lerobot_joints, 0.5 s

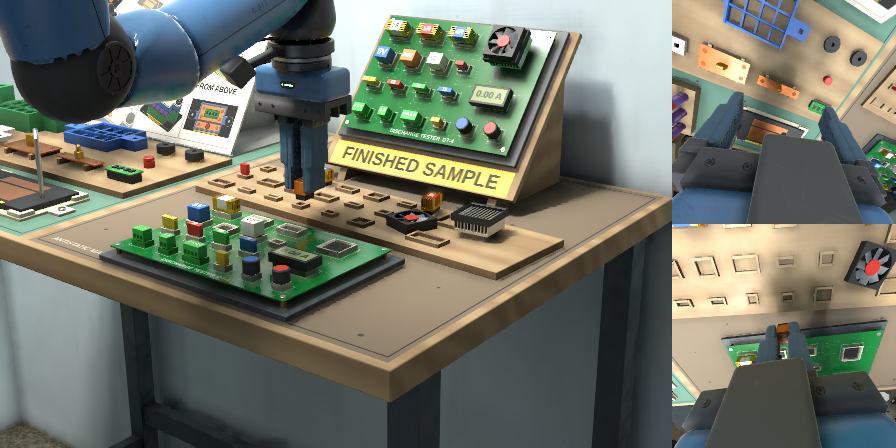R joints -1 10 95 0 -104 2, 494 -211 880, 0 0 -100, -3 -100 0, 15. L joints -5 16 101 0 -111 13, 532 174 957, 9 -1 -100, 14 -99 2, 94. Torso joints 747. Base. Camera -413 -874 1217, 78 53 -33, 56 -83 -2
{"right_j1.pos": -0.6, "right_j2.pos": 9.6, "right_j3.pos": 95.0, "right_j4.pos": 0.1, "right_j5.pos": -104.5, "right_j6.pos": 2.3, "right_grip.pos": 16, "left_j1.pos": -5.3, "left_j2.pos": 15.6, "left_j3.pos": 100.7, "left_j4.pos": -0.1, "left_j5.pos": -111.3, "left_j6.pos": 13.3, "left_grip.pos": 100, "t1.pos": 746.6, "forward.pos": 0.0, "left.pos": 0.0, "turn_left.pos": 0.0}

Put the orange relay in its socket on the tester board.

{"right_j1.pos": -3.3, "right_j2.pos": 2.7, "right_j3.pos": 103.4, "right_j4.pos": 0.5, "right_j5.pos": -106.2, "right_j6.pos": 51.7, "right_grip.pos": 0, "left_j1.pos": -5.3, "left_j2.pos": 15.6, "left_j3.pos": 100.7, "left_j4.pos": -0.1, "left_j5.pos": -111.3, "left_j6.pos": 13.3, "left_grip.pos": 100, "t1.pos": 746.6, "forward.pos": 0.0, "left.pos": -0.1, "turn_left.pos": 0.0}
